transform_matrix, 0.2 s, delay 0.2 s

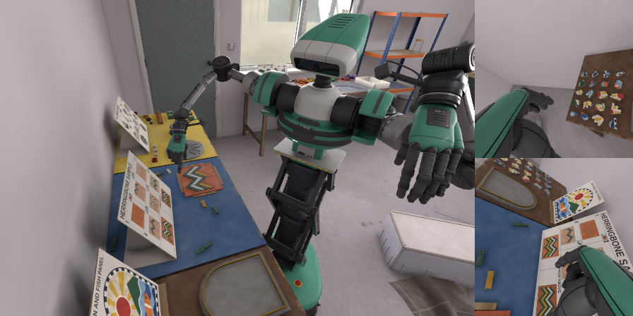R 355 -439 218, 1 0 -100, 84 54 1, 60, tips 15 -4 125, 15 98 126, 7 44 74, -10 40 66, -21 39 59. L 445 318 564, 0 0 -100, -98 -19 0, 96, tips 15 12 123, 21 -106 124, 4 -106 125, -13 -107 122, -28 -104 102. Base. Camera 942 268 837, -69 -48 -55, -58 81 3
right matrix: -0.540 0.842 0.009 0.355 0.842 0.540 0.001 -0.439 -0.004 0.008 -1.000 0.218; gripper: 0.060; thumb: 0.015 -0.004 0.125; index: 0.015 0.098 0.126; middle: 0.007 0.044 0.074; ring: -0.010 0.040 0.066; little: -0.021 0.039 0.059
left matrix: 0.193 -0.981 -0.001 0.445 -0.981 -0.193 -0.003 0.318 0.003 0.002 -1.000 0.564; gripper: 0.096; thumb: 0.015 0.012 0.123; index: 0.021 -0.106 0.124; middle: 0.004 -0.106 0.125; ring: -0.013 -0.107 0.122; little: -0.028 -0.104 0.102
base: 0.000 0.000 0.000

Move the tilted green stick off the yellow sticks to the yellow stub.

right matrix: -0.492 0.871 0.009 0.341 0.871 0.492 0.000 -0.552 -0.005 0.008 -1.000 0.198; thumb: 0.016 -0.004 0.125
left matrix: 0.194 -0.981 -0.001 0.445 -0.981 -0.194 -0.002 0.318 0.002 0.002 -1.000 0.564
